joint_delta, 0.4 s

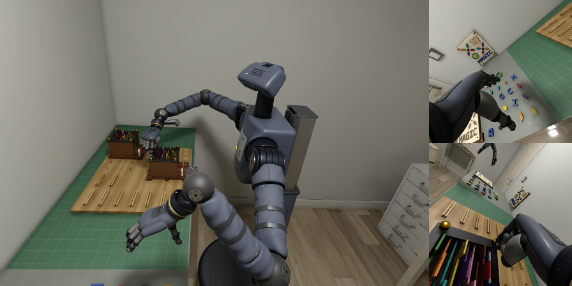R joints 92 56 -101 99 134 -38 -57, 532 -135 158, 10 31 -95, 25 91 32, 0, tips 21 44 81, 17 48 125, 6 44 74, -10 40 66, -22 39 59. L joints 6 61 36 122 69 -103 13, 402 455 247, 0 0 -100, -100 0 0, 96, tips 15 12 123, 21 -106 124, 4 -106 125, -13 -107 122, -28 -104 102. Torso joints 657. Base. Camera 305 902 784, -7 -88 -46, -100 4 7

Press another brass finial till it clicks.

R533502476512496489522500t501500501i500499499m500499500r500500500l500500500 L503505500499505499503500 T497 B500500500
